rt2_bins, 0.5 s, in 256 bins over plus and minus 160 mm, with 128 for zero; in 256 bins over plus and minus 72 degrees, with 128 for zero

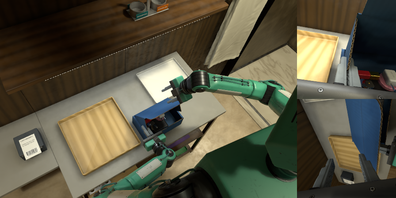R 538 -6 315, 36 39 -85, -89 -12 -43, 49. L 504 111 116, 97 13 -20, 13 -99 0, 2. Base. Camera 54 399 1286, 44 -28 -85, -41 -91 9

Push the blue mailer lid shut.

0 126 127 109 127 130 129 153 128 128 128 128 128 128 255 128 128 128
